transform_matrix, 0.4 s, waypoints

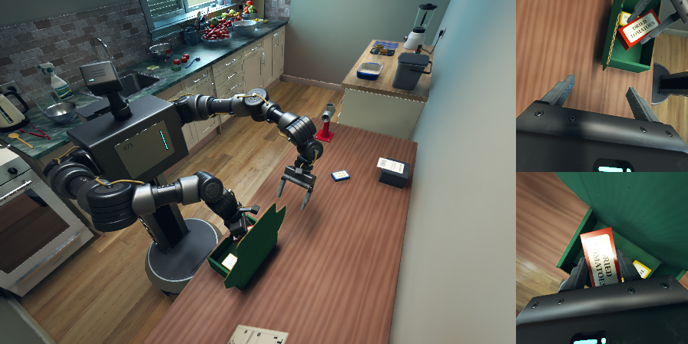R 617 26 117, 27 27 -93, 71 -70 0, 51. L 688 198 179, 0 -52 -85, -100 0 0, 94. Base. Camera 954 -326 883, -45 56 -69, 80 60 -4
right matrix: 0.649 0.713 0.265 0.617 0.661 -0.701 0.268 0.026 0.377 0.002 -0.926 0.117; gripper: 0.051
left matrix: -0.001 -1.000 0.002 0.688 -0.854 -0.001 -0.519 0.198 0.519 -0.002 -0.854 0.179; gripper: 0.094
base: 0.000 0.000 0.000

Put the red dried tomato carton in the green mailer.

right matrix: 0.649 0.713 0.265 0.617 0.661 -0.701 0.268 0.025 0.377 0.002 -0.926 0.077; gripper: 0.050
left matrix: -0.001 -1.000 0.002 0.688 -0.854 -0.001 -0.520 0.198 0.520 -0.002 -0.854 0.179
